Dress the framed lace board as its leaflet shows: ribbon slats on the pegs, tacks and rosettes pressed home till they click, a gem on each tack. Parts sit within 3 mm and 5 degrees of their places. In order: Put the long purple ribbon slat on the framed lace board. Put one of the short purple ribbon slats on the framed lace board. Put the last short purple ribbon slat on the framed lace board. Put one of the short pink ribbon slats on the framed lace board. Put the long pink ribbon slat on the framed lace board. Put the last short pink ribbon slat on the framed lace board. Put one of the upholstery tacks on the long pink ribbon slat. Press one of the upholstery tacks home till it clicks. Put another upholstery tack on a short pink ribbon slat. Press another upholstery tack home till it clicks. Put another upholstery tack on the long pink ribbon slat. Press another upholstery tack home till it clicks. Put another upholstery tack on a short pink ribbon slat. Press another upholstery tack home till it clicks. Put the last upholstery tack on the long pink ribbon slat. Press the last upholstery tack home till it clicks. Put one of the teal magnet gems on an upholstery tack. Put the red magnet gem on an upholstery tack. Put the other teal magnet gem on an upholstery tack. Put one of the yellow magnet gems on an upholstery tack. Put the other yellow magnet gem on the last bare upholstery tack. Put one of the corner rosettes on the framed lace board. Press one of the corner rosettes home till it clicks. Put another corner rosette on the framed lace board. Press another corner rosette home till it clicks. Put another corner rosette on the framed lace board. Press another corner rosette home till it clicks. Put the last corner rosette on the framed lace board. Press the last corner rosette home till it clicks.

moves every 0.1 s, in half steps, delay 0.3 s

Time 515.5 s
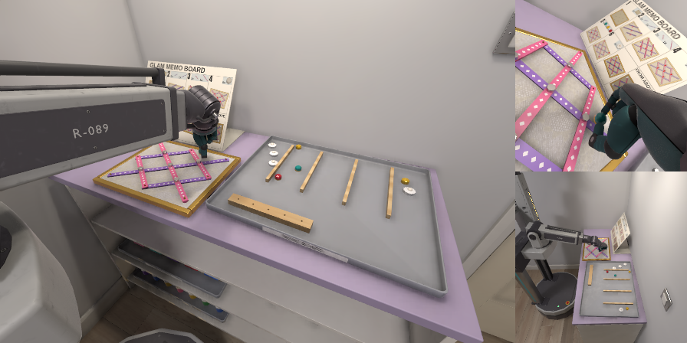C536 R454601413501600500469500595002t517531604i518564605m507533572r492529566l483531559e456545366

hold
hold
hold
hold
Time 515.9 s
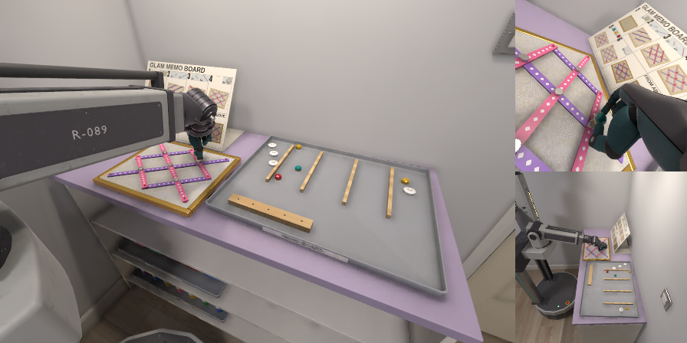C536 R451603414501600500464500593002t517531604i518564605m507533572r492529566l483531559e455547367

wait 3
R502506499
R504512499
R503516497
R503516497
R504514499
R503512501
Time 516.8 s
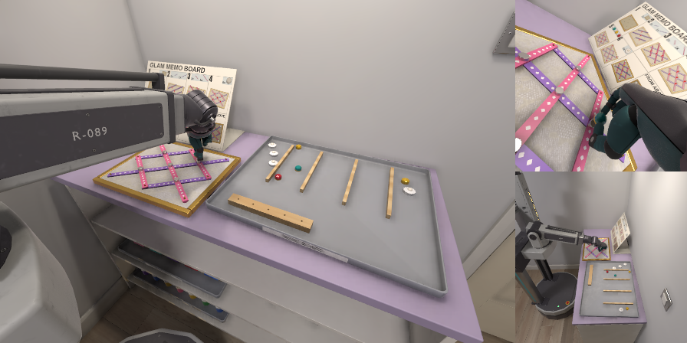C536 R451605414500600500464500593002t517531604i518564605m507533572r492529566l483531559e455548367

R503510501
R502508499
R502508499
hold
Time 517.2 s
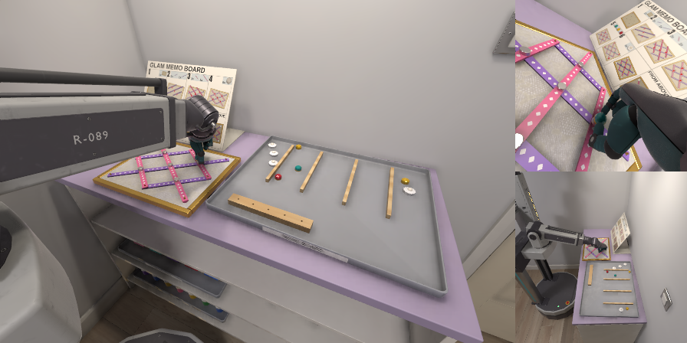C536 R451608413500600500464500593002t517531604i518564605m507533572r492529566l483531559e455550367

R501504502t500503498l501500500
hold
hold
hold
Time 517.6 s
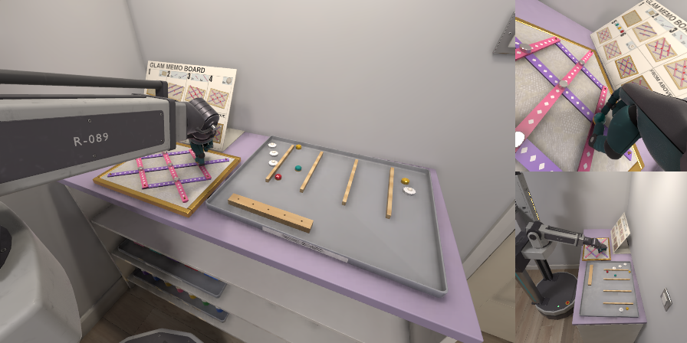C536 R451609413500600500464500593003t517531604i518564605m507533572r492529566l483531559e455551367

Ri501496498
Rt500501499i500498499r500500499
Rt499500500i500501500r500500501l500500501
Rt500499500r499500500l500500501
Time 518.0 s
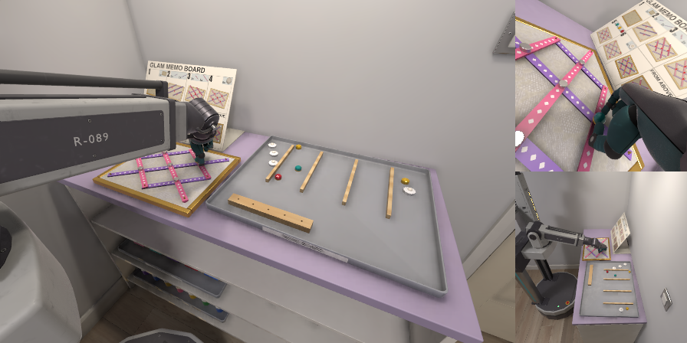C536 R451609413500600500464500593002t518531603i518564605m507533572r492529566l483531558e455551367

Ri500501500r500500499l501500500
Rt500498500r500500499l500500499
Rt500497500i499502500
Rt500496501i499503500
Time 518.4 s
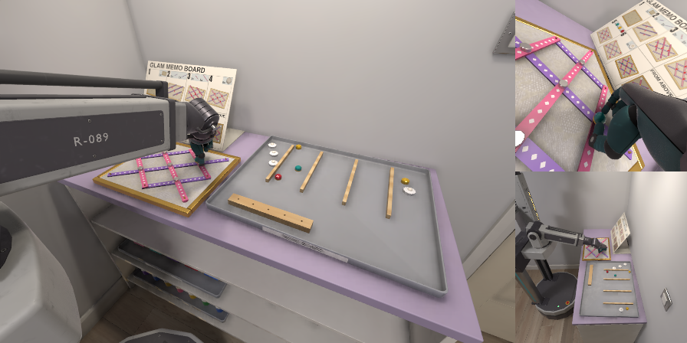C536 R451609413500600500464500593004t517531604i518566605m507533572r492529567l483531559e455551367

Rt500497500m500500502r500500501l501500502
Ri500502500m500501506r500500503l500500506
Rm500502508r500501507l500501505
Rm500502508r500501506l500501506
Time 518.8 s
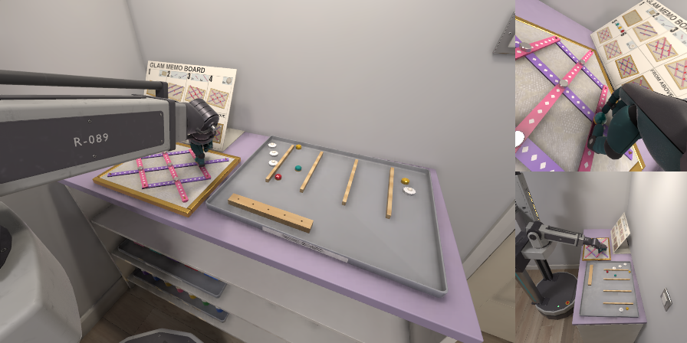C536 R451609413500600500464500593008t518527604i517568605m507533572r492529566l482531558e455552367

Rm499502507r499502506l500501505
Ri500499500m500501503r499502505l500501506
Rm500501503r500501503l500501502
Rm500501503r500501502l500501502
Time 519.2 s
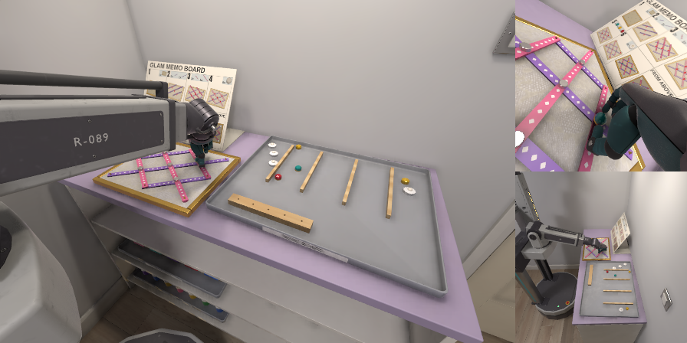C536 R451609413500600500464500593011t518526604i517570606m507535580r492529572l482532563e455552367

Rr500500501l500500502
Rl500500503
Rm500500501l500500501
R502496499l500500501
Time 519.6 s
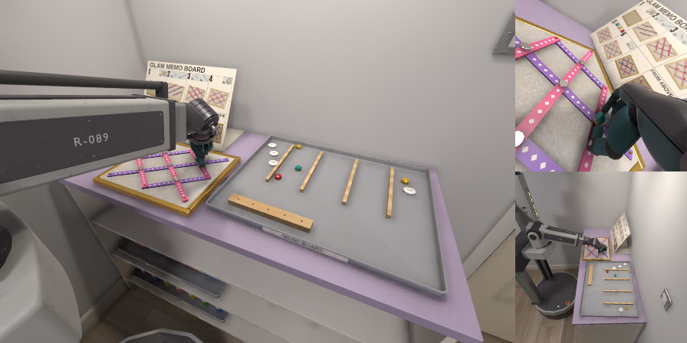C536 R451609413500600500464500593012t518526604i517569606m507536585r491531577l482533568e455552367

R502488499l500500501
R502484499
R503484501
R503484501
R503484501t500501501i500499500
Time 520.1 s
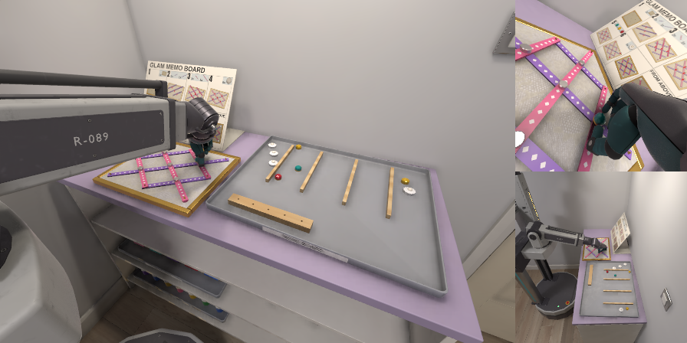C536 R451608413500600500464500593012t518526604i517569606m506536586r491531578l482532570e455551367

R500490500t500504500i501495499
R499496498t500508500
Rt500504500i501495499
Rt500502500i500495499
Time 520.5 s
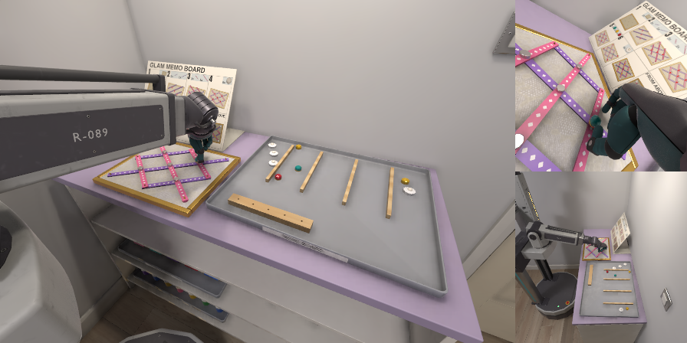C536 R451605413500600500464500593011t518526604i517569606m506536586r491531578l482532570e455548367

R502502499i500495499
R502504499t500501500
R503506501t500503500
R503508501t500504500
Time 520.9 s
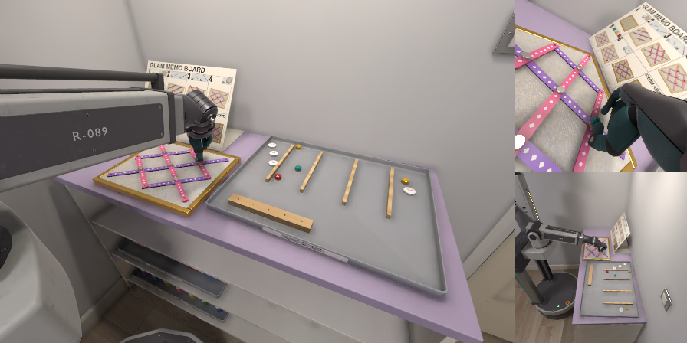C536 R451604413500600500464500593003t518532604i519563604m506536586r491531578l482532570e455547366

R503508501t500503499i500497499r500500499
R502508499t500499500i500500501
Rt500500499i500499500
Rt500501501i500501501
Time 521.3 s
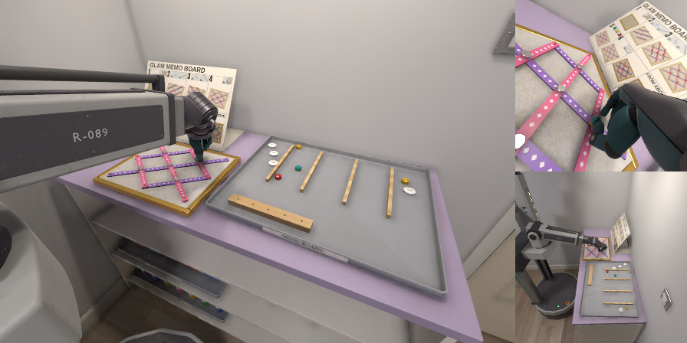C536 R451605413500600500464500593000t518534604i519560604m506536586r491531578l482532570e455548366

R503502501t500502500i500501500
hold
hold
hold
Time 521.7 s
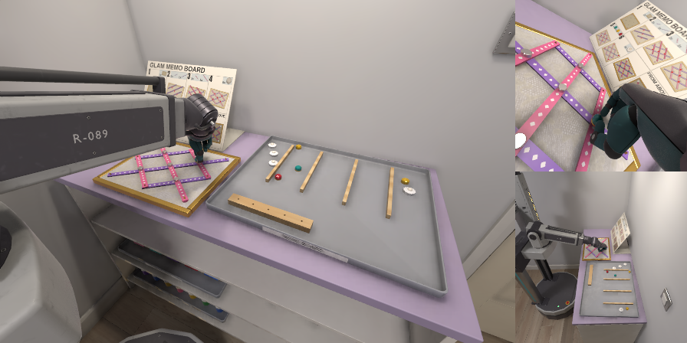C536 R451606413500600500464500593000t518535604i519559604m506536586r491531578l482532570e455549366

R502500499
hold
R501496502
R501494502t500498501i500501501
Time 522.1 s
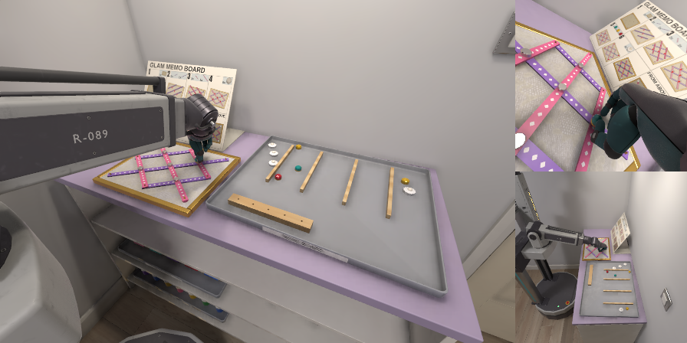C536 R451606413500600500464500593000t518536604i519560604m506536586r491531578l482532570e455549366

R502490499t500494502i499505501
R502486499t500492500i499508501
R503486501t500492500i499508501
Rt500495499
